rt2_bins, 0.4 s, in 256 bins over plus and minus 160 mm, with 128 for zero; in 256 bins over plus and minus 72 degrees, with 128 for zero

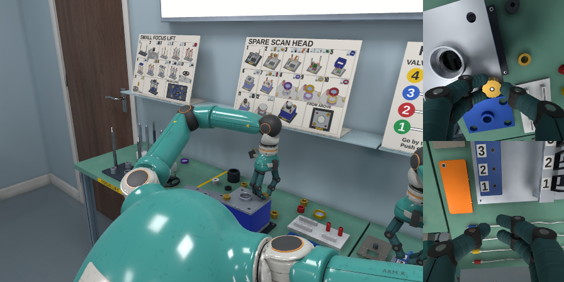R 367 -402 157, 1 0 -100, -1 -100 0, 7, tips 0 -13 146, 12 12 147, -12 12 147. L 444 23 131, 0 0 -100, 96 -29 0, 15, tips 0 16 145, 12 -15 146, -12 -15 146. Base. Camera -383 -443 651, 72 61 -34, 65 -76 0

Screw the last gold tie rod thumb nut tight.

0 128 128 128 128 128 128 240 128 128 128 128 128 128 128 128 128 127 127 128 127 129 41 255 128 130 129 128 127 129 128 127 129 128 128 128
